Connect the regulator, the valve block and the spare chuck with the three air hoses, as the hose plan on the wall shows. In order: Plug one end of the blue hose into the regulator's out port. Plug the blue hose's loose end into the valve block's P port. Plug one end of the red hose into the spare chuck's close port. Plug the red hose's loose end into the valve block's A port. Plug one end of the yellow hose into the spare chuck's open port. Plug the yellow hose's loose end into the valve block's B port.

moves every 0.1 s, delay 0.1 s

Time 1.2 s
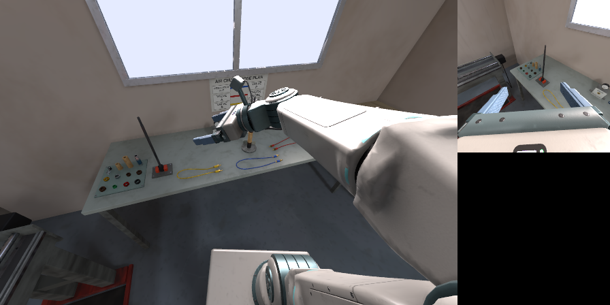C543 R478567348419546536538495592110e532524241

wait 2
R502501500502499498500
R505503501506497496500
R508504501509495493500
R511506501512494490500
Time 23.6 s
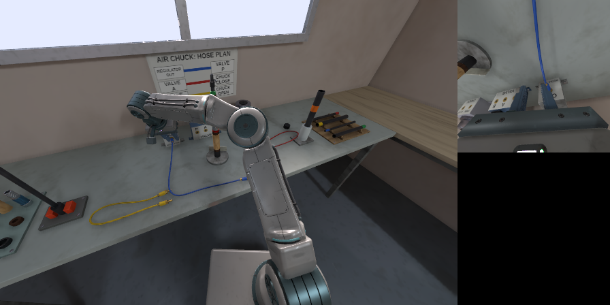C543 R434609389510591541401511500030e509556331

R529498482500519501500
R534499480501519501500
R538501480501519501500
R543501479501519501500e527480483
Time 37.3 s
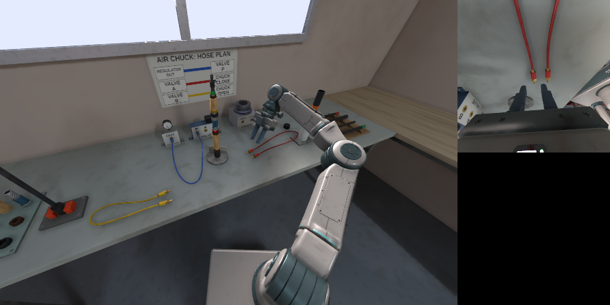C543 R529619397464589474557499418030e587588336

hold
hold
R497510497501499500500
R494521495501498500500
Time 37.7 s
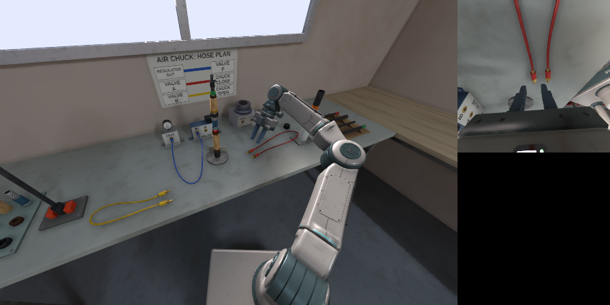C543 R529619397464589474557499418030e587588336

R493527495
R495525497500499500500
R497523498
R499520499
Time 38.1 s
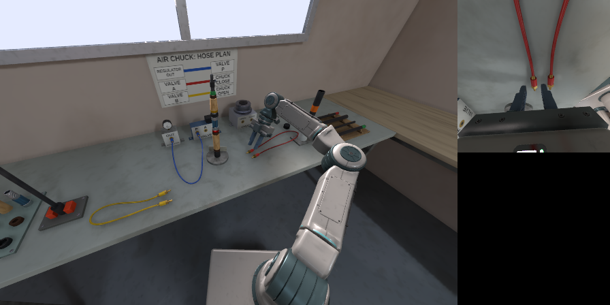C543 R526629396464590474559500419030e589592335

R500512500
hold
hold
R500500500500500500470
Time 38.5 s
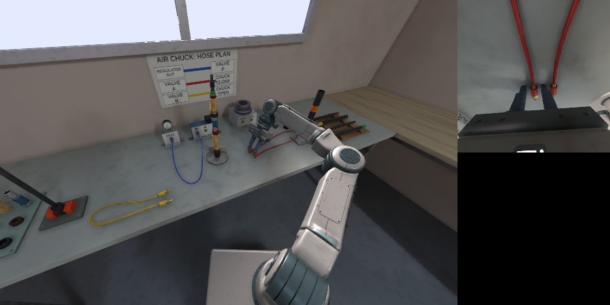C543 R526634396464590474559500419030e590594335

hold
hold
hold
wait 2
R500487500e499497499
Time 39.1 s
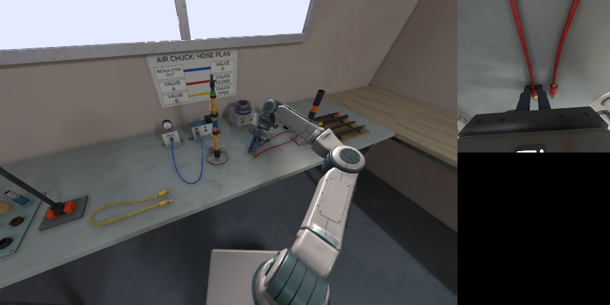C543 R526634396464590474559500419013e590594335

R500475500500501500500e497491499
R501465504501506500500e495484499
R502465509500512500500
R503470513500517500500
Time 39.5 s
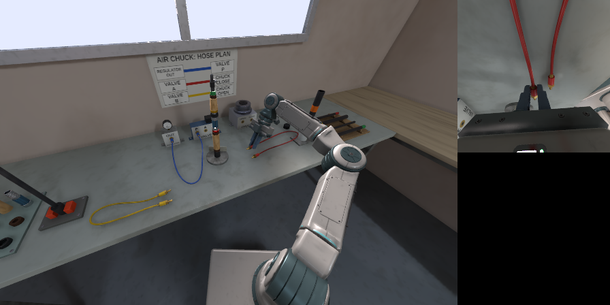C543 R526626396463590475556500417013e589591335

R503477515500519500500
R504482516500520500500
R504485516501521499500
R504487515501521499500
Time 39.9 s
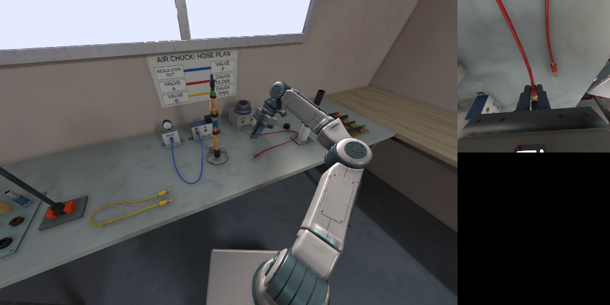C543 R528615402458590485533500406013e588584333

R504489515500520499500e501492494
R504491515500520500500e501494496
R503493515500520500500
R504495515500521499500
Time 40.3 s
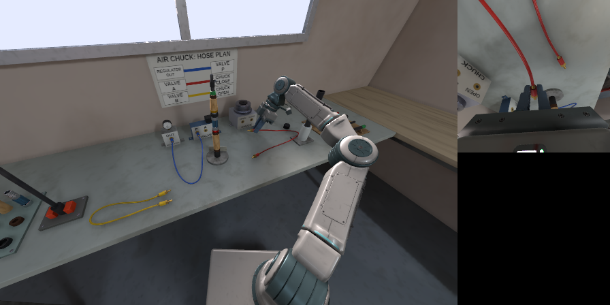C543 R529611408457590498505500400013e588580331

R505497515500521499500
R505498515500521499500
R505499514500520500500
R504500514500520499500e499494497
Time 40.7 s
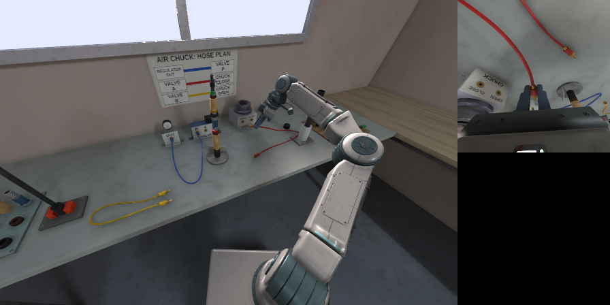C543 R531609415459591511475500403013e588576329

R505501514500520499500
R505502515500521499500
R506503515500521500500
R506504515500520500500
